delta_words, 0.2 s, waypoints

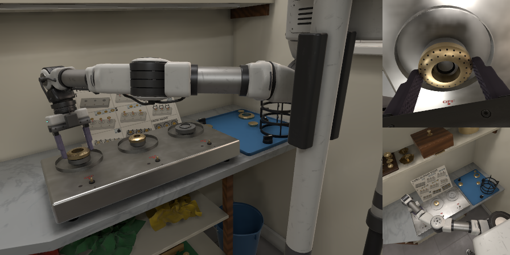R -369 330 737, 15 98 -16, 74 0 67, 69. Base. Camera 1269, -2 35 94, 100 6 0

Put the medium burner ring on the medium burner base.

R down 4 open 11 B500500500
